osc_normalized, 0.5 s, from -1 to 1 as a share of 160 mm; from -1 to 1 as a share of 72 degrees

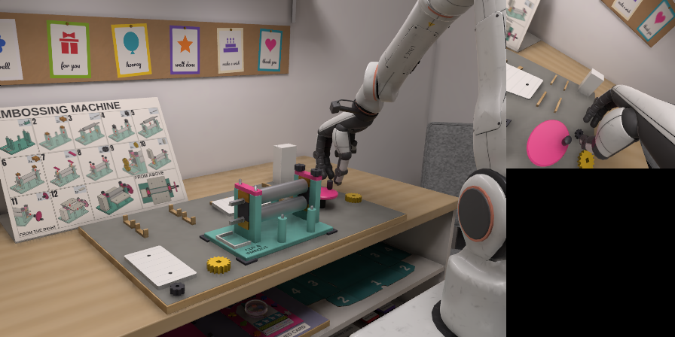R 603 -260 80, 2 -1 -100, 97 -25 2, 28, tips 21 42 177, 34 91 178, 9 91 178, -14 57 94, -30 56 84. Base. Camera -160 634 415, 75 -61 -27, -63 -78 2

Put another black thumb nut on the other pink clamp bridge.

[0.003, 0.000, -0.121, 0.002, -0.001, 0.072, 0.60, 0.000, 0.000, 0.000, 0.000, 0.000, 0.000, 0.000, 0.000, 0.000, 0.000, 0.000, 0.000, 0.000, 0.000, 0.000, 0.000, 0.000, 0.000]
